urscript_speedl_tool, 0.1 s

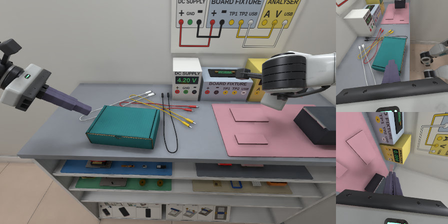R 368 253 405, 63 48 61, 31 -88 37, 0. L -251 301 352, 69 71 17, 23 0 -97, 0. Base. Camera 1277, 0 66 75, 100 0 0

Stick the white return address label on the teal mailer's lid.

speedl(in_tool([0.100, -0.002, -0.050, 0.21, 0.62, -0.33]), a=5) # right
rq_move(255) # right
speedl(in_tool([0.000, 0.000, 0.000, 0.00, 0.00, 0.00]), a=5) # left
rq_move(255) # left
set_base([0.000, 0.000, 0.00])
